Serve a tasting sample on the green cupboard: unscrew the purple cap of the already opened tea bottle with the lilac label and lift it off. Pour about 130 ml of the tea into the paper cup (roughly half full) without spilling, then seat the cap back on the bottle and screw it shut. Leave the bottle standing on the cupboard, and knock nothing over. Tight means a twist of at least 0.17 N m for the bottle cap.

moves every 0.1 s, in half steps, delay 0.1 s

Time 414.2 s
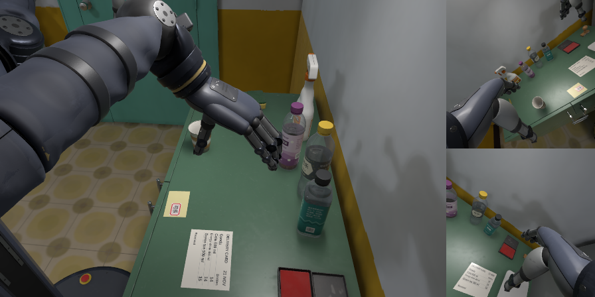C540 R504578343500600500599500489096t515488623i521606624m504606625r487607622l472604602e448535270 L449561436500600500401500511096t515512623i521394624m504394625r487393622l472396602e361533484

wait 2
Ri501500500r500489501l500498501
Ri502500500m501500500r500458494l502476507
Ri502500500m502500500r502437467l506446496
Rm502500500r503450448l507439468
Rl505462455
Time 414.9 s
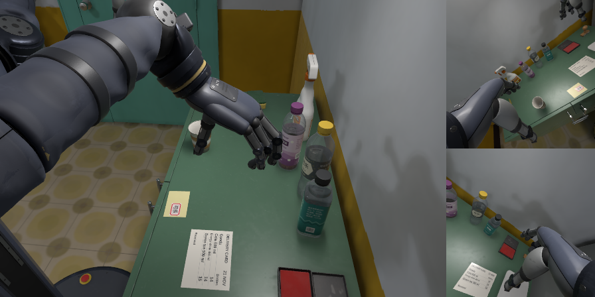C540 R504578343500600500599500489096t515488623i523605624m505606625r488562613l474576609e448535270 L449561436500600500401500511096t515512623i521394624m504394625r487393622l472396602e361533484

Rl501489465
Rl500501487
Rr500501495l501500495 Lt500499500i500501500m500501500r500501500
Rl501501496 L507506504495500497500r500505500l500503502
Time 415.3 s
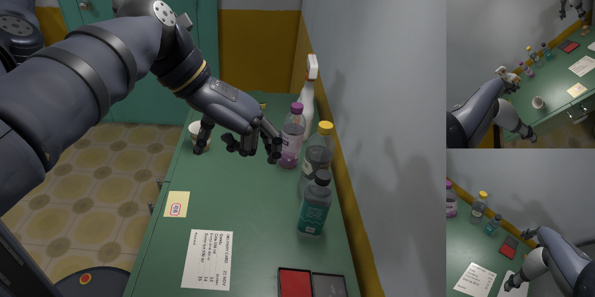C540 R504578343500600500599500489096t515488623i523606624m506606625r490539570l478538563e448535270 L449561436500600500401500511096t515512623i521394624m504394625r487393622l472396602e361533484

Rr500500498l501500498 L516518512489500491500t500485504i500509503m500507501
Rr500500499l500501499 L527528518481500485500t500497501i500503501m500504500
L536536522476500482500
L540540523474498481500
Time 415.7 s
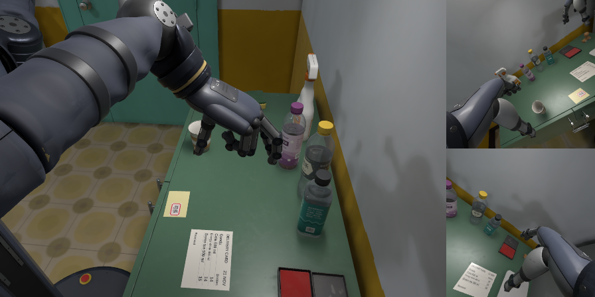C540 R504578343500600500599500489096t515488623i523606624m506606625r490540567l479539560e448535270 L454566438508599489401509511090t515505625i521401626m504399626r488398622l472399604e357540485

L541542521472498480500
L542544519471496479500
L543544518470496480500
L544542516471494481500
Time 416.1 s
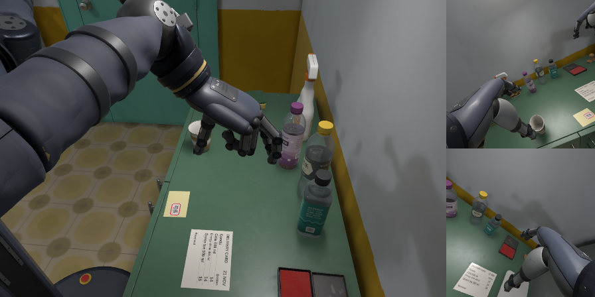C540 R504578343500600500599500489096t515488623i523606624m506606625r490540566l479539560e448535270 L464575442523592468403525505093t515508624i521402627m504398625r487398622l472399604e355547485

L545542514470492483500
L545542510470492483500
L545540505470492483500
L546538501469490485500
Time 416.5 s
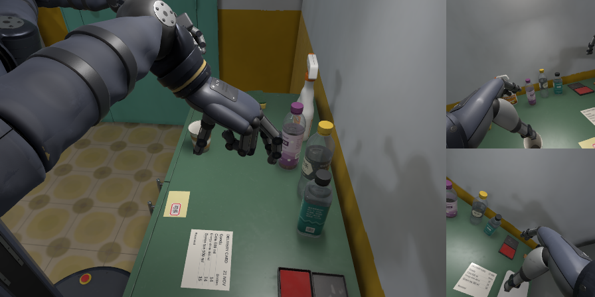C540 R504578343500600500599500489096t515488623i523606624m506606625r490540566l479539560e448535270 L475584443536579450408538493093t515508624i521402627m504398625r487398622l472399604e359553487

L546538496470486488500
L546538492470484488500
L545536486470484488500
L545532482472482489500
